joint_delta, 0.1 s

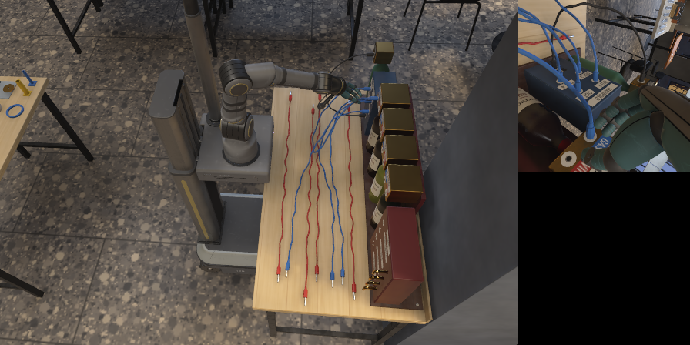R joints 101 9 120 124 34 13 -128, 493 151 348, 79 -17 -59, 2 97 -25, 25, tips 13 21 104, 18 58 105, 3 58 105. Torso joints 576. Base. Camera 271 -875 1476, -9 52 -85, 100 8 -5

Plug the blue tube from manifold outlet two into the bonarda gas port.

R508504494496498503505499t500500500i500500500m500500500 B500500500
